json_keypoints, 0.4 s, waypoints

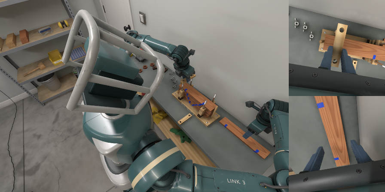R 545 -296 71, 0 0 -100, 100 0 0, 66. L 475 96 191, 34 0 -94, 0 -100 0, 21. Base. Camera 6 -294 750, 27 59 -76, 84 -53 -11
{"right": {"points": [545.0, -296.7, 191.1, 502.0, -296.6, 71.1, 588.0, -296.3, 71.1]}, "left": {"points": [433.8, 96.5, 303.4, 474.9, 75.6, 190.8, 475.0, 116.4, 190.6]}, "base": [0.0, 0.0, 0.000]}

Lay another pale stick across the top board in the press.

{"right": {"points": [545.2, -296.7, 191.1, 502.1, -296.6, 71.1, 588.2, -296.3, 71.1]}, "left": {"points": [434.0, 96.1, 293.0, 474.4, 86.5, 180.0, 474.3, 106.5, 180.0]}}
